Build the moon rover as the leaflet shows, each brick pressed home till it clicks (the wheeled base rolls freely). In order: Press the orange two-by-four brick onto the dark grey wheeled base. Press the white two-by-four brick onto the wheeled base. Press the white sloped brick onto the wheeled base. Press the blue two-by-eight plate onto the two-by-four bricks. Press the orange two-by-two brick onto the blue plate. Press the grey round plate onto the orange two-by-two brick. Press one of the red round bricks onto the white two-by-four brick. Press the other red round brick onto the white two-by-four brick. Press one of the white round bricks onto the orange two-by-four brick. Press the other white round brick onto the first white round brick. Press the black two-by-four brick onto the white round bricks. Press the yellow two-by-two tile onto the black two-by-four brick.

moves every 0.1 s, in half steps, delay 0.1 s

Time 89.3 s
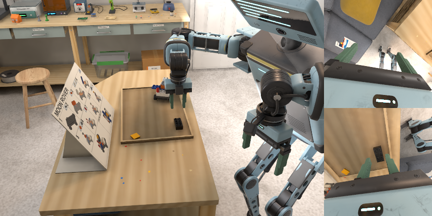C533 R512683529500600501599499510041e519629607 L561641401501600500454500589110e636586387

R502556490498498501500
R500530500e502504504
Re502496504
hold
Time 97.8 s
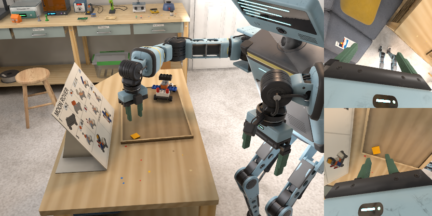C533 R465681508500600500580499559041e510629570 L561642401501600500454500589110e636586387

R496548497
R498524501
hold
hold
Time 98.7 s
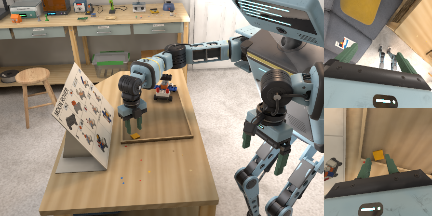C533 R464694507500600500581499558041e510635568 L561641401501600500454500589110e636586387

R500534500
R500516500
hold
hold
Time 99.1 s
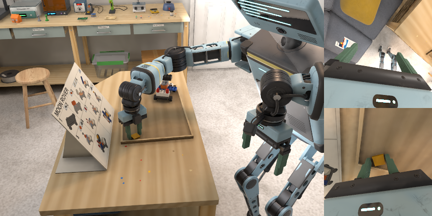C533 R464701508500600501581499558041e511638568 L561641401501600500454500589110e636586387

R500500500500500500480
hold
hold
hold
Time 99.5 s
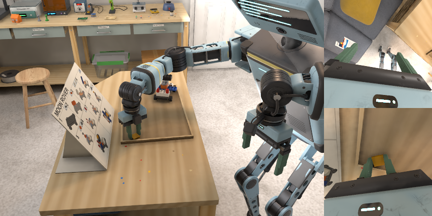C533 R464701508500600501581499558031e511638568 L561641401501600500454500589110e636586387

hold
hold
R501474502
R503446505
R509418524500494500500
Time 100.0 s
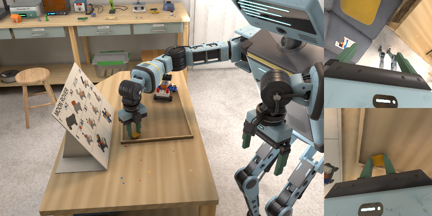C533 R464696508500600500581500558031e510636569 L560641401501600500454500589110e636586387

R519406549500488500500
R526412574500484500500
R536428594500480500500
R539446605499476498500
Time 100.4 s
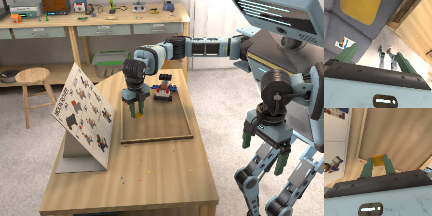C533 R469678523499600500574501567031e512628587 L561641401501600500454500589110e636586387

R542460611499474498500e533480611
R544474614502474499500
R545480618502474499500
R545486618501472497500
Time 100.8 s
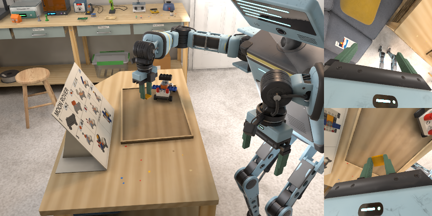C533 R479670547499600500560501580031e521625611 L561641401501600500454500589110e636586387

R545494618501472497500
R545498618501472497500
R544498619500472500500
R544500619500474500500
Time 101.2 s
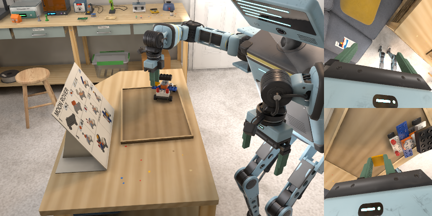C533 R487669569500600500544500590031e532626627 L561641401501600500454500589110e636586387

R544502614500474500500
R538502597502478499500
R531502578502482499500
R520508550501488497500
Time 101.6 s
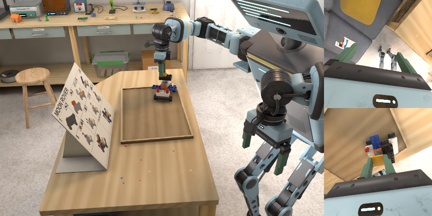C533 R497670594499600500526500597031e554627644 L561641401501600500454500589110e636586387

R509512529499494498500
R503510512500498500500
hold
hold
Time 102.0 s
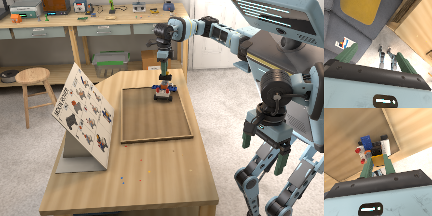C533 R498671598500600500523500597031e558627645 L561641401501600500454500589110e636586387

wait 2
R498504501
R498508501502500499500
R500508500
R500508500
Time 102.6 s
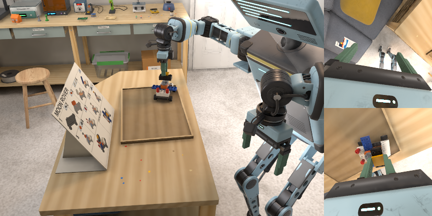C533 R498672598500600501523499597031e557627645 L561641401501600500454500589110e636586387

R500514500
R500518500
R500522500
R500522500
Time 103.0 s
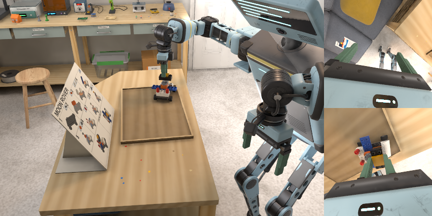C533 R498674598500600501523499597031e558627645 L561641401501600500454500589110e636586387

R499524503
R500522504
R500512504
R501504502
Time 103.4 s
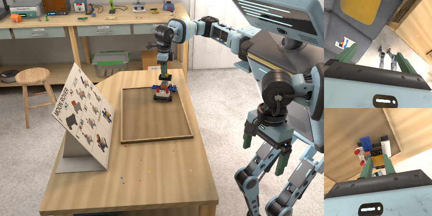C533 R498674598499600500523500597031e558627645 L561642401501600500454500589110e636586387

R501502502
hold
hold
R500500500
